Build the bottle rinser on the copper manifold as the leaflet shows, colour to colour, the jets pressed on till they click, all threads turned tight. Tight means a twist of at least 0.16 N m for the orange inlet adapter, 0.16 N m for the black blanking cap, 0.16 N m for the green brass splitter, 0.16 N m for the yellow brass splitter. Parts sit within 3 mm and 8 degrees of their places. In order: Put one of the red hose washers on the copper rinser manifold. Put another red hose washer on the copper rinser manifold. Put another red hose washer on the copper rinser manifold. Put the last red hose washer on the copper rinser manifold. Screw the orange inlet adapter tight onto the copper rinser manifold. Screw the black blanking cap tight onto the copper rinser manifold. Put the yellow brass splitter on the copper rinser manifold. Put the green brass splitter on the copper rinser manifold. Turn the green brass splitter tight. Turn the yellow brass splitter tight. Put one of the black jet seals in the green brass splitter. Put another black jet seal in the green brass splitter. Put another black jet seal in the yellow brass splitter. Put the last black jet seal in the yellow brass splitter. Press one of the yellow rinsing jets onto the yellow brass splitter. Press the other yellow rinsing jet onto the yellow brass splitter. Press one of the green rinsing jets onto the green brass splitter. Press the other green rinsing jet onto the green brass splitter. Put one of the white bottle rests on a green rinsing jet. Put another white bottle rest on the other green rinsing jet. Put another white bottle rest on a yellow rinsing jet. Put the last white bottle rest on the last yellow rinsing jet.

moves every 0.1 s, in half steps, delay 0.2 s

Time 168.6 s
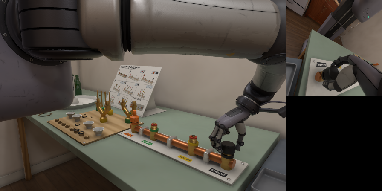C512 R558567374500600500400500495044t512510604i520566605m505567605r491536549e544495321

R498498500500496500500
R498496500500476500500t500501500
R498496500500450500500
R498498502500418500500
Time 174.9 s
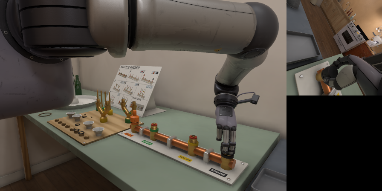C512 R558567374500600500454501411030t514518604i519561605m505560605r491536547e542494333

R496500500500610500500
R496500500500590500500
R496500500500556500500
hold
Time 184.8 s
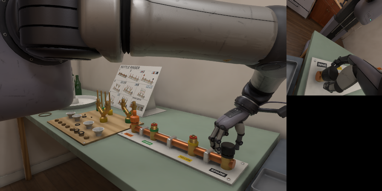C512 R558567374500600501401500489047t509509604i520568606m505569606r491534552e544498322

hold
hold
R498494500500480500500
R498492500500458500500
R498486500500426498500
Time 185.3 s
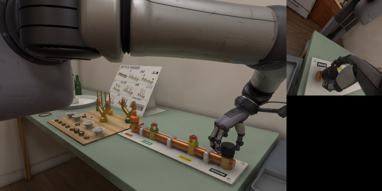C512 R558567374500600501401500488046t512510604i520569606m505569606r491533555e544498322

R498484500498404498500
R498480500498390498500e491486540
R498478500498386500500
R498478500500384500500
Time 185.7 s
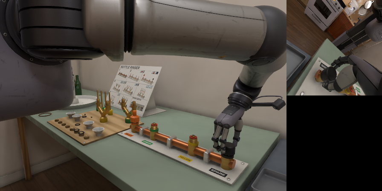C512 R558565374500600501417501444046t512510604i520569606m505569606r491533555e543496328

R498478500500384500500
R498478500500386500500e500454502
R498478500500386498500e502452490
R498478500500386498500e502452480
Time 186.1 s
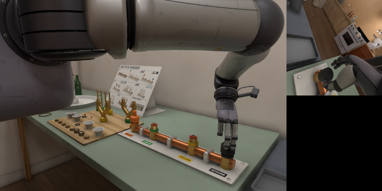C512 R558562374500600501474501403046t512510604i520569606m505569606r491533555e543492331

R498480500500384500500
R498480500500386500500
R498478502500386500500
R496480502500386500500
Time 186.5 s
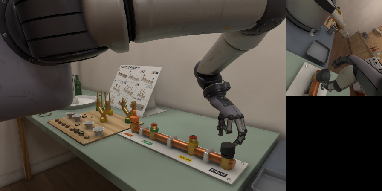C512 R559558374500600501544501410046t512510604i520569606m505569606r491533555e543484328

R496480502500392500500
R496486500500424498500
hold
hold
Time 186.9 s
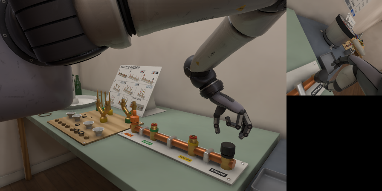C512 R558555374499600501591501459046t512510604i520569606m505569606r491533555e543477318

hold
hold
hold
B500505500
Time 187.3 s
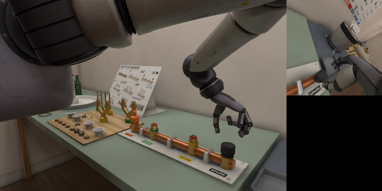C512 R558554374500600501595500468046t512510604i520569606m505569606r491533555e543476314

B499515500
B498526500
R492496506498500500500 B497536500
B497544500
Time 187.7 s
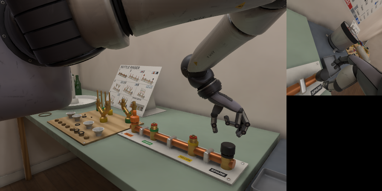C512 R556555376500600501594501467046t512510604i520569606m505569606r491533555e541476316

B496552500
B495558500
B495564500
B495567500
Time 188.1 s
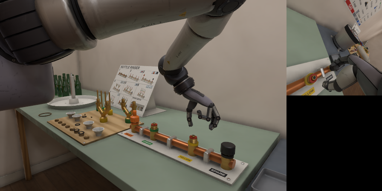C512 R540555390499600500594501467046t512510604i520569606m505569606r491533555e528476328

B495568500
B495567501
B495566501
B496562500
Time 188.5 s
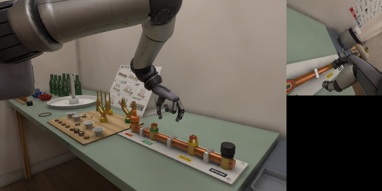C512 R518554409500600500594500467046t512510604i520569606m505569606r491533555e506476347

B496557500
B496550500
B497542500
B498532500
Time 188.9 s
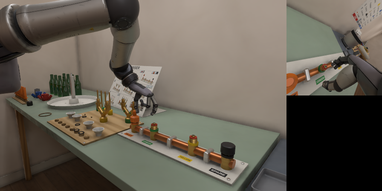C512 R499554426500600500595500467046t512510604i520569606m505569606r491533555e486476365

B498522500
B499512500
hold
hold
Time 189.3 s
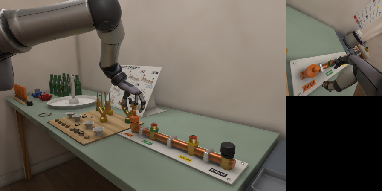C512 R489554435500600500595500467046t512510604i520569606m505569606r491533555e475476374

hold
hold
hold
hold
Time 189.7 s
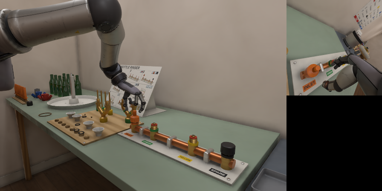C512 R490555434499600500595501467046t512510604i520569606m505569606r491533555e474476375

Rt500498500i500503500m500501499r500500501
Rt500492501i499510501m500506500r500499511
Rt500485500i498516499m499514500r499509533
Rt501483499i498516498m498518500r498540545
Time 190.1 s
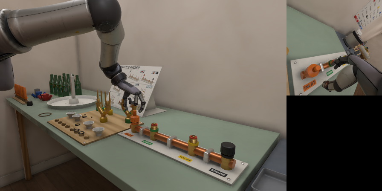C512 R489554435500600500595501467048t512509604i520570606m505569605r491533556e475476375

Rt501487498m498515499r498554534
Ri499506499r499542514
Rm500503500r500521500
Rr500510498
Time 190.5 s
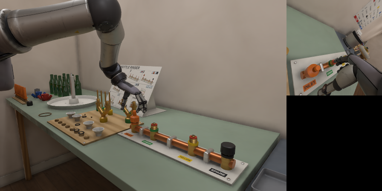C512 R489554435500600500595500467081t513491604i518588604m503588605r489574604e475476375

Rr500507499
hold
hold
R496498502t500502501i500497501m500499500r500499500
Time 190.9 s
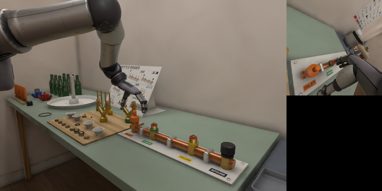C512 R489554435500600500595500467081t513489603i518589604m504589605r489590602e475476375

R488496512500496500500t500514501i500488501m500491500r500490500
R476494526500490500500t500516501i500486501m500488500r500488500
R461490541500478500500t500511501i500488500m500489500r500488500
R449488553500470500500t500505500i500496500m500488500r500488500
R445486559500464500500t500503499i500495500m500495500r500495500
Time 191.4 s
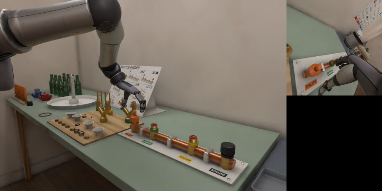C512 R488554436499600500595501470070t513498604i518579606m504582605r489582602e474476377

R445486559500460500500i500495500m500495500r500495500
R449486555500458500500t500497500i500499500m500499500
R451486553500458500500t500505500i500495500m500495499
R453486551500458500500t500502500i500499500m500498500
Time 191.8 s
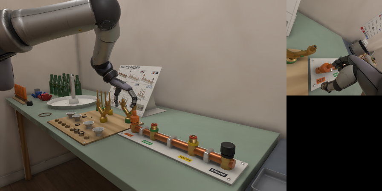C512 R479552446499600500599501490054t513506605i518571605m504573606r489572602e473474384

R453488549500458500500t500501499e494496524
R453488549500458500500t500499499e496498520
R453488547502458500500t500510499i500494499m500497499
R455488549502458500500t500503500i500501500m499500500
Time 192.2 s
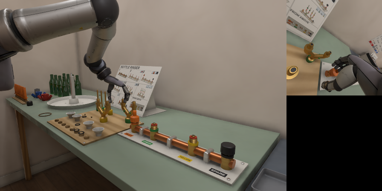C512 R471550456500600499599500516050t513507605i518569605m504570605r489570602e472472389

R453490551502458500500t500501500i500501500
R451490553500458500500m500501500
R447490555500458500500i500501500
R445494559500460500500
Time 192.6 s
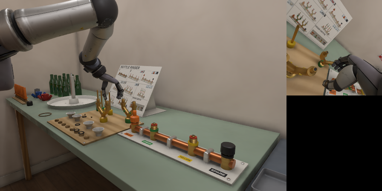C512 R463548464500600500591500541045t513511604i518568605m503569605r489570602e471471393

R445498559500464500500
R453510549500472500500
R467516535502480500500
R482514518502488500500e498516514
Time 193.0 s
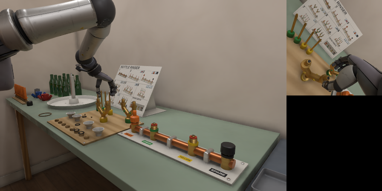C512 R454547475500600499578500563047t513509604i518569605m503569605r489570602e468470400

hold
hold
R498500500
R498500500
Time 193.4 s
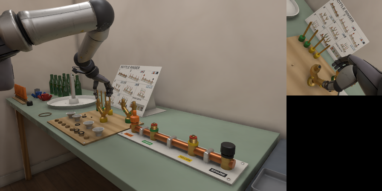C512 R449550479500600500572500570047t513509604i518569605m503569605r489570602e467472404

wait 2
R496514498
R492528496
R492538496
R496540498
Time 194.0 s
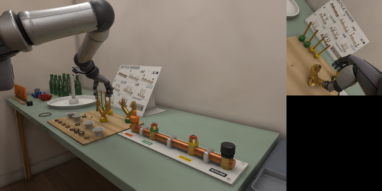C512 R449550479500600500572500570047t513509604i518569605m503569605r489570602e467473404

R498556500
R498574500
R498588500e500558520
R498590500e498562520
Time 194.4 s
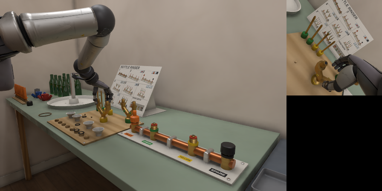C512 R449558479500600500572500570047t513509604i518569605m503569605r489570602e467477406

R500576500e498554514
R500558500
R498532500
hold
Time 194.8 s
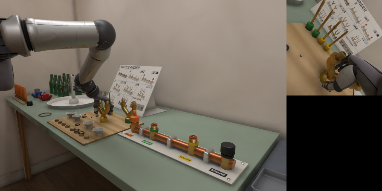C512 R449574479500600500572500570047t513509604i518569605m503569605r489570602e466487410

hold
hold
Rt500505500i500496500m500496500r500496500
Ri500495500m500495500r500495500
Rt500505500i500495500r500495500
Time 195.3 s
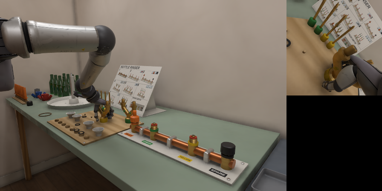C512 R449578479500600500572500570047t513509604i518569605m503569605r489570602e466490411

Rt500504500i500495500m500495500r500495500
Rt500504500i500495500m500496500r500495500
Ri500495500m500496500r500495500
Rt500501500i500495500m500501500r500495500
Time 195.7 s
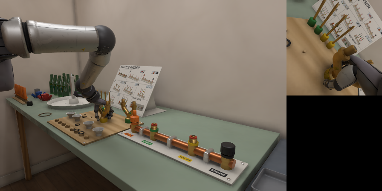C512 R449578479500600500572500570037t513515604i517564605m503564605r489565602e466490411

Rt500499500i500498500r500495500
Rt500508499i500497499m500498499
Rt501515497i500493498m500495499
Rt500510498i500496499m500496499
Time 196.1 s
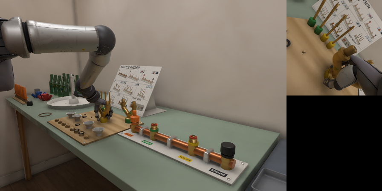C512 R449578479500600500572500570034t513515605i518560606m503564605r489558602e466490411

Rt500510498i500494499
Rt500511498i499494499m500495499r500497499
Rt500513497i499493498
Rt500514497i499492498m500494499
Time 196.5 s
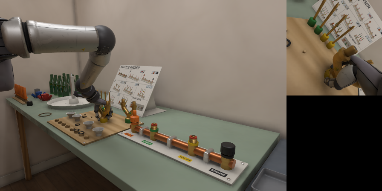C512 R449578479500600500572500570030t513518604i518559605m503563605r489557602e466490411

hold
Rm501494499
Re486472520
Re469442538
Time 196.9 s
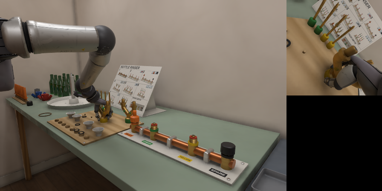C512 R449578479500600500572500570029t513518604i517558605m503562605r489556602e466490411

Re453426551
Re443430555
Re433432555
Re425438555
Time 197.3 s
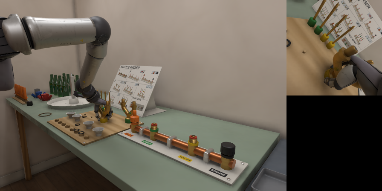C512 R449578479500600500572500570029t513518604i517558605m503562605r489556602e462482416

Re417446553
Re431462541
hold
hold
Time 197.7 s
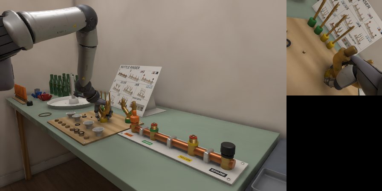C512 R449578479500600500572500570029t513518604i517558605m503562605r489556602e449471426

hold
R500486500
R500474500
R498454500t499515496m500494498r501498500
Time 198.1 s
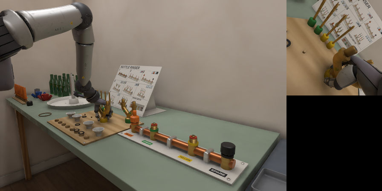C512 R449578479500600500572500570029t513518604i518558605m503562605r489556602e444468428

R498442496t499514497
R506428480t499515496
R521424458t500518495i500492498m501493498r500497499
R539432431t500520495i500491498m501492498
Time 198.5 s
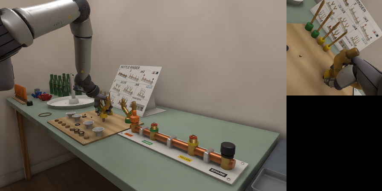C512 R449570479500600500572500570029t513518604i517558605m503562605r490556602e443463427

R555446409i500490498
R566460397
R574470393t500520494r501497499
R576476395
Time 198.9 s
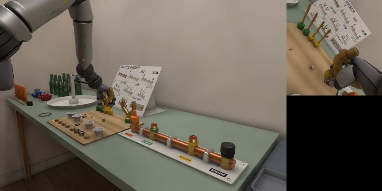C512 R457559466500600500572500570028t513519604i518557605m504562605r489556602e446451415

R580480397
R584482399
R586484401
R588486403
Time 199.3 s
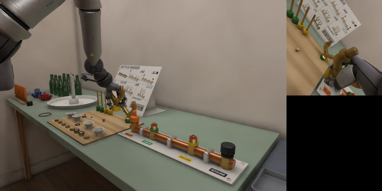C512 R471555447500600501572500570028t513519604i518557605m504562605r490556602e455446396

R589488407
R593488409
R597488414
R599490416
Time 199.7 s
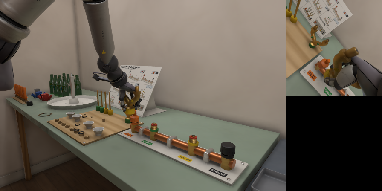C512 R487553430500600501572500570028t513519604i518557605m504562605r490556602e459445377

R601490418
R603492420
R607494424
R609500426
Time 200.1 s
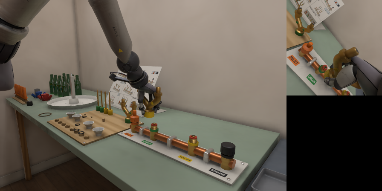C512 R505551415500600500571500570028t513519604i518557605m504562605r490556602e460448364

R609506430
R605516436
R597526446e534566495
R571534461
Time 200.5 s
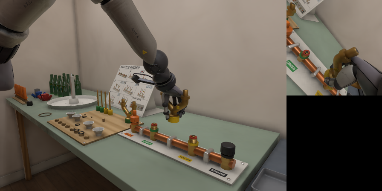C512 R525552401499600500571500570028t513519604i518557605m504562605r490556602e464455357

R542536479
R518524492
hold
hold
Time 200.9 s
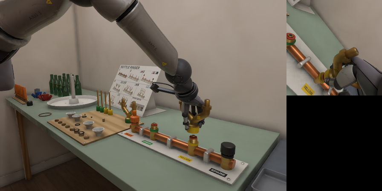C512 R537558395499600500572501570028t513519604i518557605m504562605r490556602e469466356

hold
hold
hold
R496504504496504498500
R494510506494508496500
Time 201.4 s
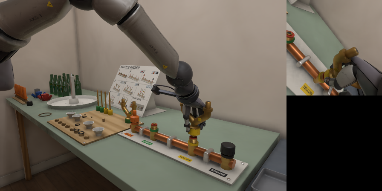C512 R538559395500600500572500570028t513519604i518557605m504562605r490556602e470468356

R496514506
R498514504
R498516502
R498518500
